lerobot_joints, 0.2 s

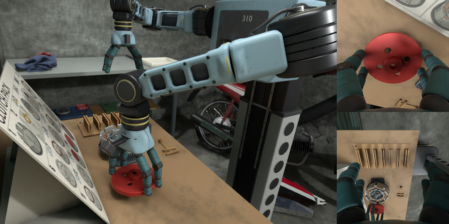R joints 83 74 -73 123 -86 99 49, 394 -283 209, 0 1 -100, -100 -1 0, 112, tips 19 -66 131, 19 66 131, -19 66 131, -19 -66 131. L joints 88 28 -110 83 -89 68 -10, 512 124 35, 0 -1 -100, 42 -91 1, 98, tips 20 57 132, 19 -57 133, -19 -57 133, -19 57 132. Torso joints 703. Base. Camera 689 562 391, -47 -80 -37, -87 49 6
{"right_j1.pos": 82.8, "right_j2.pos": 73.8, "right_j3.pos": -73.3, "right_j4.pos": 123.1, "right_j5.pos": -86.3, "right_j6.pos": 98.9, "right_j7.pos": 48.9, "right_grip.pos": 100, "right_thumb_x.pos": 18.5, "right_thumb_y.pos": -66.0, "right_thumb_z.pos": 131.1, "right_index_x.pos": 18.6, "right_index_y.pos": 66.0, "right_index_z.pos": 131.0, "right_middle_x.pos": -18.6, "right_middle_y.pos": 65.8, "right_middle_z.pos": 131.1, "right_ring_x.pos": -18.6, "right_ring_y.pos": -66.0, "right_ring_z.pos": 131.3, "left_j1.pos": 88.2, "left_j2.pos": 28.4, "left_j3.pos": -110.4, "left_j4.pos": 83.4, "left_j5.pos": -89.1, "left_j6.pos": 68.2, "left_j7.pos": -10.1, "left_grip.pos": 88, "left_thumb_x.pos": 20.0, "left_thumb_y.pos": 57.2, "left_thumb_z.pos": 132.2, "left_index_x.pos": 18.6, "left_index_y.pos": -57.1, "left_index_z.pos": 132.7, "left_middle_x.pos": -18.6, "left_middle_y.pos": -57.4, "left_middle_z.pos": 132.7, "left_ring_x.pos": -18.6, "left_ring_y.pos": 57.1, "left_ring_z.pos": 132.0, "t1.pos": 702.7, "forward.pos": 0.0, "left.pos": 0.0, "turn_left.pos": 0.0}

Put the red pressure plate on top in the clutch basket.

{"right_j1.pos": 82.8, "right_j2.pos": 73.9, "right_j3.pos": -73.3, "right_j4.pos": 123.2, "right_j5.pos": -86.4, "right_j6.pos": 98.9, "right_j7.pos": 48.9, "right_grip.pos": 100, "right_thumb_x.pos": 18.5, "right_thumb_y.pos": -65.9, "right_thumb_z.pos": 130.9, "right_index_x.pos": 18.6, "right_index_y.pos": 65.9, "right_index_z.pos": 131.1, "right_middle_x.pos": -18.6, "right_middle_y.pos": 65.9, "right_middle_z.pos": 131.4, "right_ring_x.pos": -18.6, "right_ring_y.pos": -66.1, "right_ring_z.pos": 131.6, "left_j1.pos": 93.5, "left_j2.pos": 28.7, "left_j3.pos": -107.3, "left_j4.pos": 86.7, "left_j5.pos": -85.7, "left_j6.pos": 74.2, "left_j7.pos": -8.3, "left_grip.pos": 74, "left_thumb_x.pos": 19.1, "left_thumb_y.pos": 36.1, "left_thumb_z.pos": 134.7, "left_index_x.pos": 18.6, "left_index_y.pos": -23.3, "left_index_z.pos": 134.4, "left_middle_x.pos": -18.6, "left_middle_y.pos": -22.4, "left_middle_z.pos": 134.5, "left_ring_x.pos": -18.6, "left_ring_y.pos": 21.1, "left_ring_z.pos": 132.8, "t1.pos": 702.8, "forward.pos": 0.1, "left.pos": -0.1, "turn_left.pos": 0.0}
